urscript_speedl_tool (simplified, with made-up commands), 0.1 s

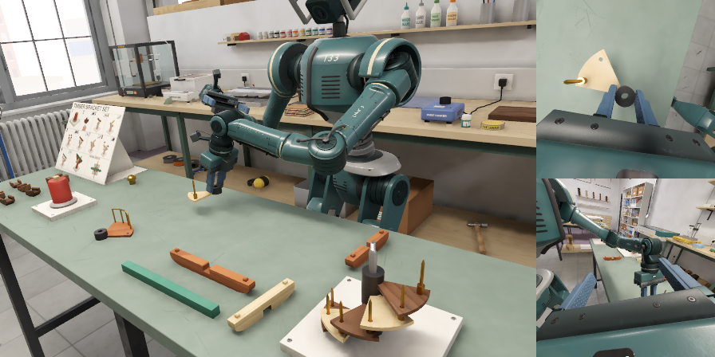R -141 223 1270, 43 7 -90, -83 -36 -43, 110. L -195 425 1104, -27 94 22, 62 0 78, 32. Base. Camera 498, -3 35 94, 100 8 0

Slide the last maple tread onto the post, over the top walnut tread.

right: speedl(in_tool([0.000, 0.000, 0.000, 0.00, 0.00, 0.00]), a=5)
right: rq_move(0)
left: speedl(in_tool([-0.099, -0.089, -0.130, 0.27, 0.03, -0.65]), a=5)
left: rq_move(207)
set_base([0.000, 0.000, 0.00])
